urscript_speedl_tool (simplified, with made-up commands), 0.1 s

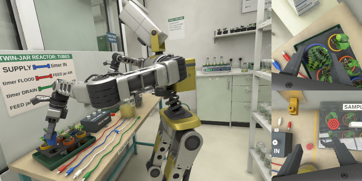R -225 161 1130, -42 91 5, 13 0 99, 59. L -401 272 576, -39 91 -13, -32 1 95, 48. Base. Camera 408, -2 21 98, 99 10 0

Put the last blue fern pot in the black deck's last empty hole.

right: speedl(in_tool([0.000, 0.000, 0.000, 0.00, 0.00, 0.00]), a=5)
right: rq_move(118)
left: speedl(in_tool([-0.043, 0.005, 0.090, -0.02, 0.00, 0.04]), a=5)
left: rq_move(149)
set_base([0.000, 0.000, 0.00])
